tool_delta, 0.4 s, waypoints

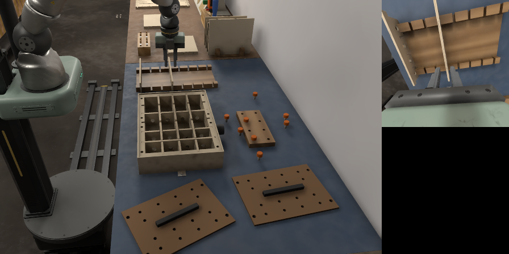R -74 596 1205, 0 100 -1, 100 0 4, 24. Base. Camera 1458, 1 60 80, 100 -1 0

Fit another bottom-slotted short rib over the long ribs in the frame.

R523500511499500492500 B500500500
